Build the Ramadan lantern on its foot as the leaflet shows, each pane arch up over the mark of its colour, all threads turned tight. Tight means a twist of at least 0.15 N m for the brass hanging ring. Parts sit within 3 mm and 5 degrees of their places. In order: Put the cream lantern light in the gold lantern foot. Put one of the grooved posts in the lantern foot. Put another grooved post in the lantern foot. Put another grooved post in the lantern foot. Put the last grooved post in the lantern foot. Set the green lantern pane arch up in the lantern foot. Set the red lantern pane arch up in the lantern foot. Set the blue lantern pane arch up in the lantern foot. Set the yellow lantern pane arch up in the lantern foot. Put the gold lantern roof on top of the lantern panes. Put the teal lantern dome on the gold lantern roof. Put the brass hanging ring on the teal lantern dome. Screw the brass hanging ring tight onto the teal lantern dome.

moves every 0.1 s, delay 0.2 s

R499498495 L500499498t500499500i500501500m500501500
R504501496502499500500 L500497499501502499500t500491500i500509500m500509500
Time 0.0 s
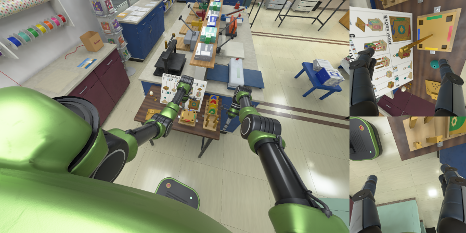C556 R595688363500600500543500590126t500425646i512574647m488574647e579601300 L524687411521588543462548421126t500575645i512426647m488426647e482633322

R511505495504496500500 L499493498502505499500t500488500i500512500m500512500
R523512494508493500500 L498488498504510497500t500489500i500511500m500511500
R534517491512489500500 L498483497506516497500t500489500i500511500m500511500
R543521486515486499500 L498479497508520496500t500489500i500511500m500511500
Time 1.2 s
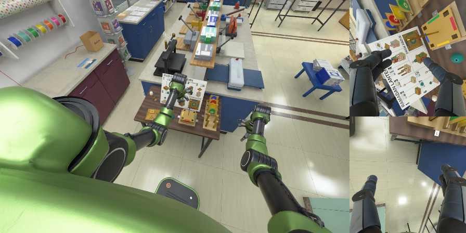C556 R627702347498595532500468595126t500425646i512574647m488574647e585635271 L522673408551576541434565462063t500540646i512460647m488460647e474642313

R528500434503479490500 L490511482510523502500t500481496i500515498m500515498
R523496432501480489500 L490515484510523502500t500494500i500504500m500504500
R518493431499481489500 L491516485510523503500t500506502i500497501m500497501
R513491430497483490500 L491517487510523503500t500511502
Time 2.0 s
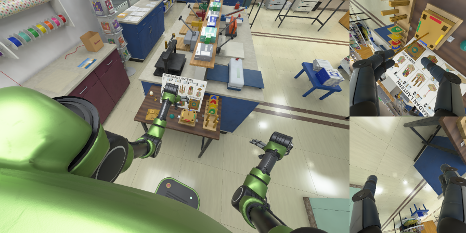C556 R642699305504594533454472584126t500425646i512574647m488574647e573653238 L517681398565571527424563515055t500537645i512465647m488465647e467650301

R497482436491489492500 L493519489511522507500
R495484446492491494500 L494519489511521508500
R495487458493493496500 L494519490511521508500
R496491474496496497500 L495520490511521509500
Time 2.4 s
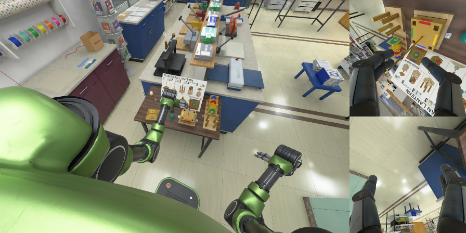C556 R642694286509596526442483580126t500425646i512574647m488574647e566656229 L515687395565573520426555538056t500537645i512464647m488464647e465651297

L495520490511521509500
R499498495 L495520490511520510500
L495519490512520510500
L495519490512519511500
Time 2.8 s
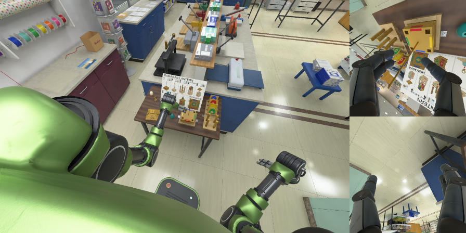C556 R641691278510597522438489577126t500425646i512574647m488574647e561657224 L514693392562577514433542561056t500537645i512464647m488464647e464653293

L495519491512519511500
L495519491512519512500
L496520491511519513500
L497519491511518513500
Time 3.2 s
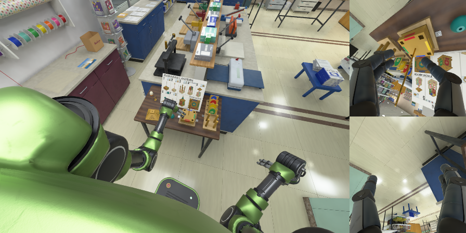C556 R641691277511597522438489578126t500425646i512574647m488574647e561657224 L512700389555583512444525579056t500537645i512464647m488464647e462654288

L497519492511517513500
L497516493510514511500
L498513495508511509500
L499508496505507505500
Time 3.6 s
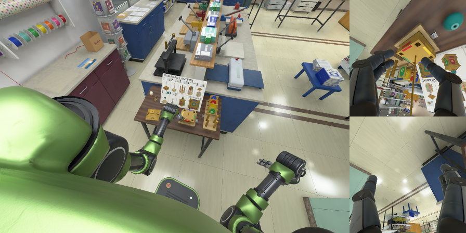C556 R641691278511597522438489578126t500425646i512574647m488574647e561657224 L511706387544589512459508591056t500537645i512464647m488464647e462655284

hold
hold
hold
hold
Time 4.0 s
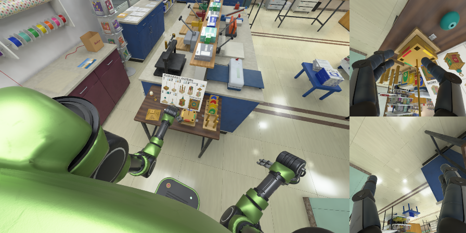C556 R641691278511597522438489578126t500425646i512574647m488574647e561657224 L510709386540591514467500594056t500537645i512464647m488464647e461656282

hold
L499499499
R499499498 L498499498
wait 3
R499499499
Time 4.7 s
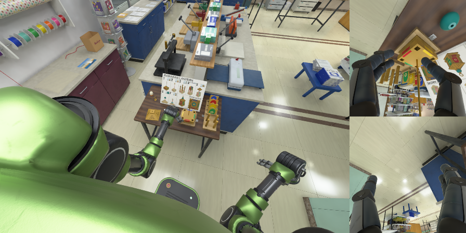C556 R641691277511597522438489578126t500425646i512574647m488574647e561657224 L510709386540591514467500594056t500537645i512464647m488464647e461656281

B502502501
B506508503
B512517506
L498500502 B518526508
B525534511
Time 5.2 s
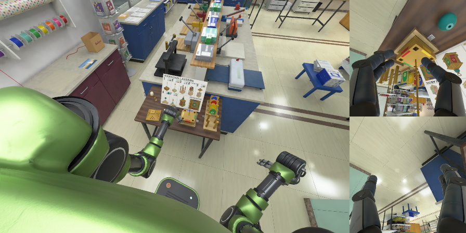C556 R640691278510597523438489578126t500425646i512574647m488574647e560657224 L510709387540591514467500594056t500537645i512464647m488464647e461656282

B530541514
B534547516
B537552517
B539556519
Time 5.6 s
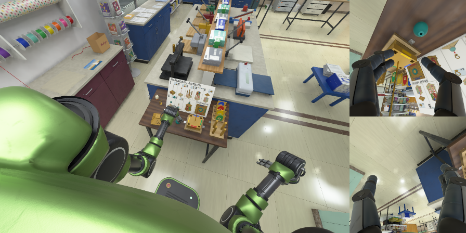C556 R640691278511597522438489578126t500425646i512574647m488574647e561657222 L510709387540591514466500594056t500537645i512464647m488464647e462656280

B541558520
B541559520
B541558519
B540556519
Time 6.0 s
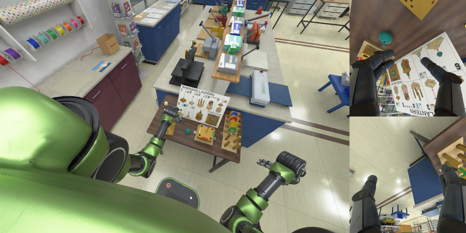C556 R641691277511597522438489578126t500425646i512574647m488574647e562657220 L510709386540591514467500594056t500537645i512464647m488464647e463656278

B538553518
B534549517
B530542514
B526535512
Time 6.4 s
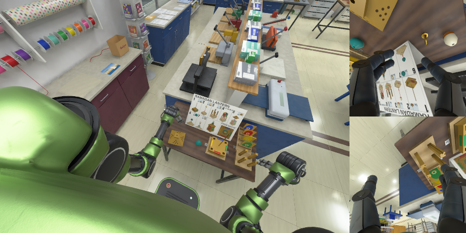C557 R641691277511597522438489578126t500425646i512574647m488574647e561657223 L510709385540591514467500594056t500537645i512464647m488464647e461656280

B520528509
B514520507
B508510504
hold
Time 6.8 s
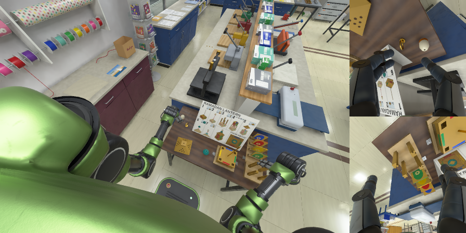C557 R641691276511597522438490578126t500425646i512574647m488574647e561657222 L510709385540590514467501594056t500537645i512464647m488464647e462656279

hold
hold
hold
hold
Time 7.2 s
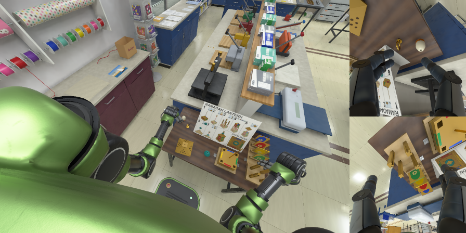C556 R641691277511597522438489578126t500425646i512574647m488574647e560657224 L510709386540591514467500594056t500537645i512464647m488464647e461656281

hold
L499505507
L500511514
L501520526
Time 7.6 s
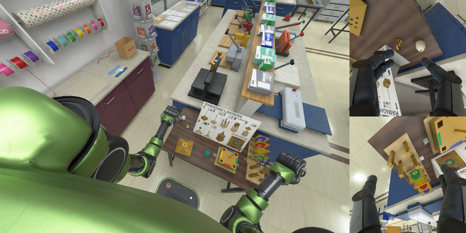C556 R641691277511597522438489578126t500425646i512574647m488574647e561657224 L510709386540591514467500594056t500537645i512464647m488464647e461656281

L502528535
L503535540
L504537538
L505532529
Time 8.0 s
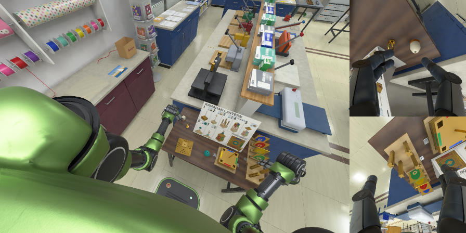C556 R641691277511597522438489578126t500425646i512574647m488574647e560657224 L511716395540591514467500594056t500537645i512464647m488464647e463654289

L505523518
L503513508
hold
hold
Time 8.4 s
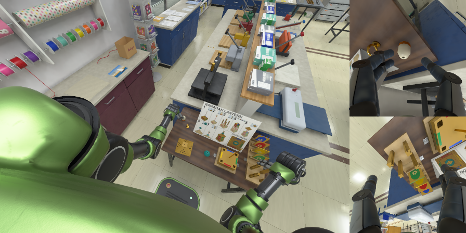C556 R641691277511597522438489578126t500425646i512574647m488574647e560657223 L512726403540591514467501594056t500537645i512464647m488464647e467649301

hold
hold
hold
L507504496500499500500
L514509493
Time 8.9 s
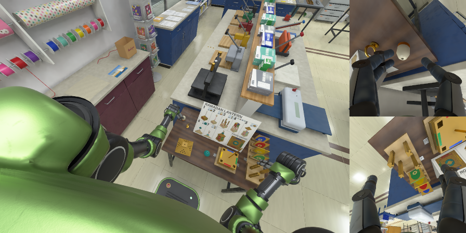C556 R641691277511597522438489578126t500425646i512574647m488574647e560657224 L513727404540591514467500594056t500537645i512464647m488464647e468649303

L519519494
L518526499
L516528502
L512525503
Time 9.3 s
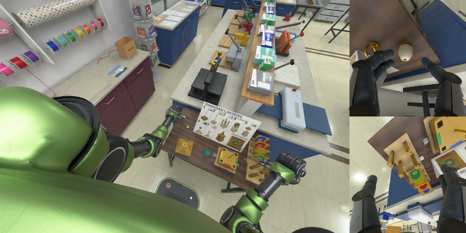C556 R641691277511597522438489578126t500425646i512574647m488574647e560657224 L516730403540591514466500594056t500537645i512464647m488464647e470648303

L507516501
hold
hold
hold
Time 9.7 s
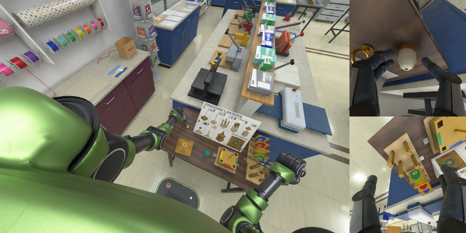C556 R641691277511597522438489578126t500425646i512574647m488574647e560657223 L520739404540591514466500594056t500537645i512464647m488464647e474643311

hold
hold
Rt500508500i500492500m500492500 Lt500495500i500505500m500505500
Rt500512500i500488500m500488500
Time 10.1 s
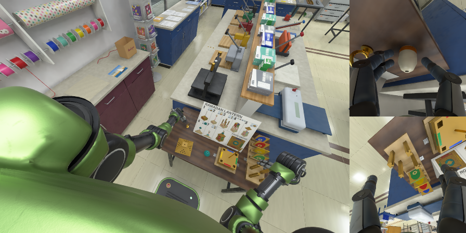C556 R641691277511597522438489578126t500425646i512574647m488574647e560657224 L521739404540591514466500594056t500537645i512464647m488464647e475643312

Rt500511500i500489500m500489500 Lt500495500i500505500m500505500
Rt500510499i500490499m500490499 Lt500495500i500505500m500505500
Rt500511500i500489500m500489500 Lt500495500i500505500m500505500
Rt500511500i500489500m500489500 Lt500495500i500505500m500505500
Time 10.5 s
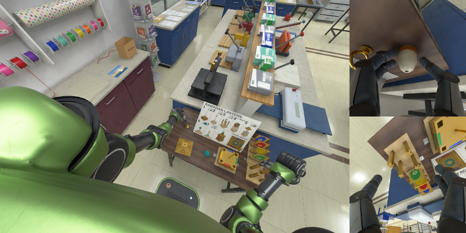C556 R641691277511597522438489578105t500438646i512560647m488560647e560657223 L521739404540591514466500594045t500532645i512470647m488470647e475643312

Rt500512500i500488500m500488500 Lt500495500i500505500m500505500
Rt500511500i500489500m500489500 Lt500495500i500505500m500505500
Rt500511500i500489500m500489500 Lt500495500i500505500m500505500
Rt500511500i500488500m500488500 Lt500501500i500501500m500505500
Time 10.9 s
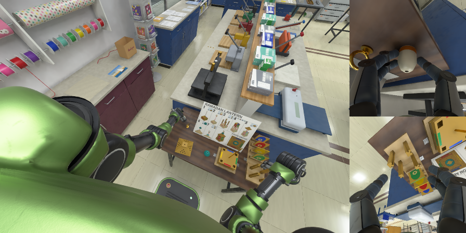C556 R641691277511597522438489578080t500451646i512548647m488548647e560657224 L521739404540591514466500594034t500526645i512475647m488475647e475643312

Rt500512500i500488500m500488500 Lt500496499i500503499m500503499
Rt500512500i500488500m500488500 Lt500489496i500508497m500507497
Rt500512500i500488500m500488500 Lt500482494i500513496m500511496
Rt500505499i500496499m500496499 Lt500482494i500514496m500512496
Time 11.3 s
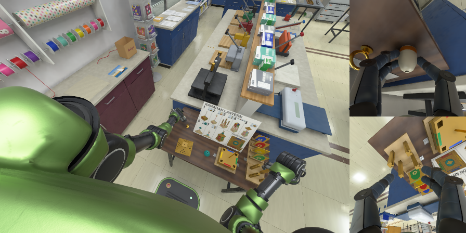C556 R641691277511597522438489578053t500465646i512534647m488534647e560657224 L521739404540591514466500594032t500526646i512476647m488478647e475643312

Rt500503500i500497500m500497500
Rt500504499i500497499m500497499 Lm500513496
Rt500511497i500491498m500491498
Rt500503500i500498500m500498500
Rt500507498i500495499m500495499
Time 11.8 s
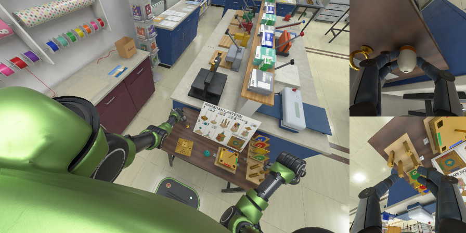C556 R641691277511597522438489578034t500474645i512525646m488525646e560657224 L521739404540591514466500594029t500523645i512476647m488478646e475643312

Rt500496501i500502501m500502501
R497503500t500496501i500502501m500502501 L500494499
R494509503 L500484499500501501500
R491518506 L504470494500503501500
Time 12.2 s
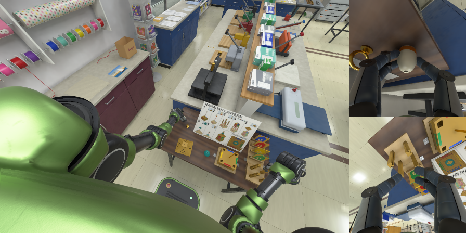C556 R641691277511597522438489578028t500477645i512522646m488522646e560657223 L521739404540591514466500594029t500523645i512476647m488478646e475643312

R489528507 L510456486500506500500
R490532507 L518449476500509500500
R492529505 L526446468500511499500
R495520504 L532448462500512500500
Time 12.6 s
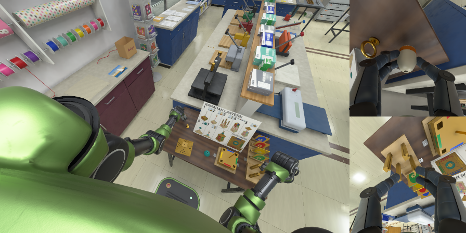C556 R638697279511597522438489578031t500475645i512524647m488524647e559657223 L522730402540591513469500595029t500523645i512476647m488478646e473646306

L535451458500512500500
L537454456499512500500
L538456454499512499500
L539458453499512499500
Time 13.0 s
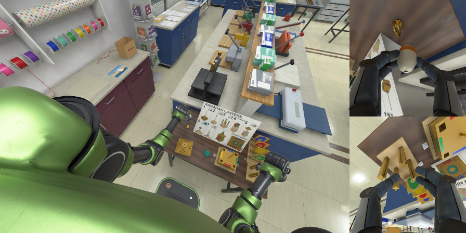C556 R637704281511597522438489578031t500475645i512524647m488524647e558657222 L533713390541591508481499598029t500523645i512476647m488478646e471651295

L540460452500512499500
L540461452500511500500
L541463451499511500500
L541464451499511500500
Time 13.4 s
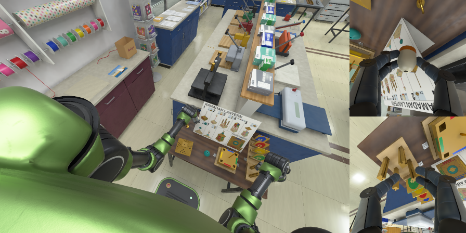C556 R637704281511597522438489578031t500475645i512524647m488524647e558657222 L547699373542591502496499600029t500523645i512476647m488478646e471654286

L542465451499512500500
L542466450500512499500
L542467450500512499500
L542469449500512499500
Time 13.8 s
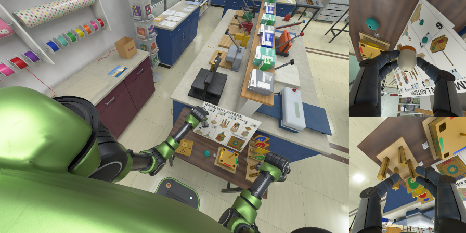C556 R637704281511597522438489578031t500475645i512524647m488524647e558657222 L559689359541591497507500600029t500523645i512476647m488478646e473654284

L542470449499511500500
L542471448499511500500
L543472448499511500500
L544473447499512500500
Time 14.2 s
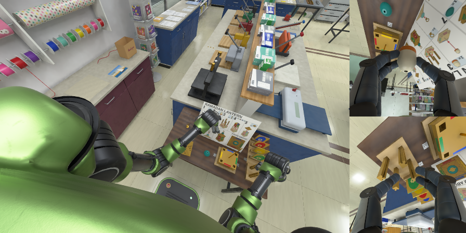C556 R637704281511597522438489578031t500475645i512524647m488524647e558657222 L573679343541591492519500598029t500523645i512476647m488478646e477653283

L544476447499512500500
L543479447500512499500
L541483449500511499500
L536490455500509499500
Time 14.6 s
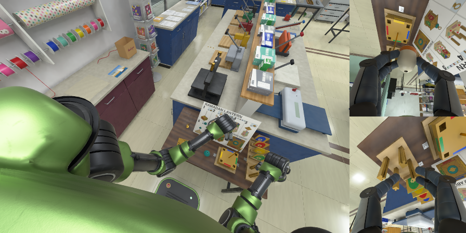C556 R637704281511597522438489578031t500475645i512524647m488524647e558657222 L587671326539591487532500595029t500523645i512476647m488478646e485651282

L528496465499507500500
L517500477
L508500488500503500500t500485495i500515495
hold
